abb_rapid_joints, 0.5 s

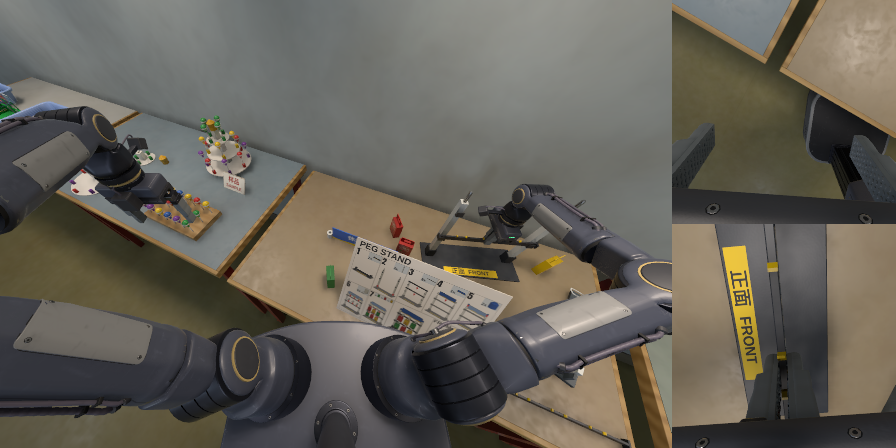R joints -111 -54 -121 76 -67 72 -88, 456 -531 158, 0 -1 -100, 99 -10 0, 5. L joints 18 3 -2 93 -19 77 -17, 371 411 402, 0 0 -100, 0 -100 0, 110. Torso joints 567. Base. Head 0 54. Camera 45 -1 831, 58 0 -81, 0 -100 0
T_ROB_R: MoveAbsJ [-111.0,-53.9,-121.4,76.0,-67.0,71.9,-87.8], vmax, fine, tool0;
T_ROB_R: g_MoveTo 5.2;
T_ROB_L: MoveAbsJ [18.1,3.2,-2.1,93.0,-19.1,77.5,-17.0], vmax, fine, tool0;
T_ROB_L: g_MoveTo 110.0;
Set_torso [567.0];
Set_base [0.0,0.0,0.0];
Set_head [0.1,54.4];

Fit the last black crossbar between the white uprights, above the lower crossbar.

T_ROB_R: MoveAbsJ [-111.0,-53.9,-121.4,76.0,-66.9,72.0,-87.9], vmax, fine, tool0;
T_ROB_R: g_MoveTo 28.2;
Set_base [0.0,-0.1,0.0];
Set_head [0.2,54.4];
